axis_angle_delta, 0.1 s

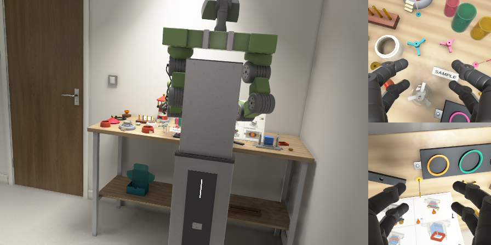R 459 -17 150, 25 12 -96, 5 99 14, 69, tips 18 -43 146, 18 43 146, -18 43 146, -18 -43 146. L 568 331 149, 52 15 -84, 24 -97 -3, 64, tips 18 40 147, 18 -40 146, -18 -40 146, -18 40 147. Base. Camera -1416 -90 544, 96 15 -22, 17 -98 8

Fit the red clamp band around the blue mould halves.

right position: 0.1 -0.5 -0.1; rotation: -0.02 0.11 -0.99 0.5; gripper: 7.0; thumb: 0.0 0.0 0.0; index: 0.0 0.0 0.0; middle: 0.0 0.0 0.0; ring: 0.0 0.0 0.0
left position: 0.0 -0.1 0.0; rotation: 0.47 0.88 0.04 0.1; gripper: 6.5; thumb: 0.0 0.0 0.0; index: 0.0 0.0 0.0; middle: 0.0 0.0 0.0; ring: 0.0 0.0 0.0
base: 0.0 0.0 0.0
